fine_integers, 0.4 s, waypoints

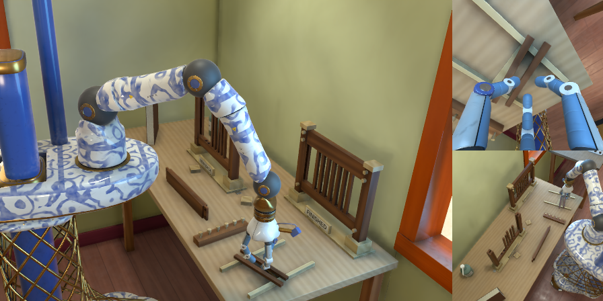R 458 -310 761, 1 0 -100, -88 -48 -1, 30, tips 0 -23 147, 20 11 146, -20 11 146. Base. Camera -12 -1296 1635, 30 85 -44, 95 -32 4
45782,-31038,76073,-26985,16003,-124,3003,0,-2326,14688,2007,1116,14647,-1985,1127,14626,0,0,0

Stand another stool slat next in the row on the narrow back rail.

45680,-31504,75197,-26929,16062,74,2996,0,-2332,14686,1947,1106,14625,-1994,1122,14622,4,17,1
